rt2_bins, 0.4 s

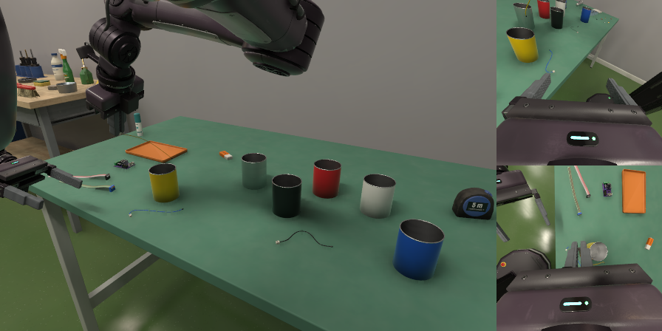R 549 -12 218, 38 30 -87, 85 -48 21, 5. L 467 108 103, -18 -91 -38, -98 14 14, 110. Camera -130 -308 421, 91 0 -41, -1 -100 -3

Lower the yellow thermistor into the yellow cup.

0 145 152 128 125 120 120 255 128 128 128 128 128 128 0
